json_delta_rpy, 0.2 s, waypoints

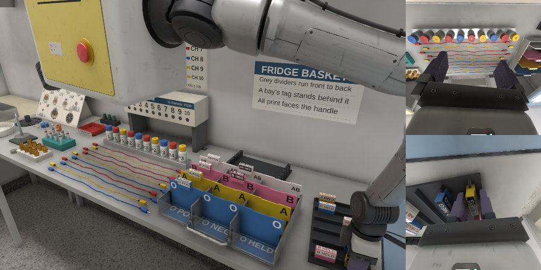R 259 -536 32, 0 0 -100, -97 -24 0, 27. L 393 369 310, 6 -6 -100, -6 -100 5, 94. Base. Camera -354 -528 609, 72 56 -41, 61 -79 -1

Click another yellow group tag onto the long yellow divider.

{"right": {"position": {"x": 0.3, "y": -0.5, "z": -2.8}, "rotation": {"roll": -0.1, "pitch": 0.0, "yaw": -0.1}, "grip": 0.00}, "left": {"position": {"x": 0.0, "y": -0.3, "z": -0.1}}, "base": {"forward": 0.0, "left": 0.1, "turn_left": 0.0}}
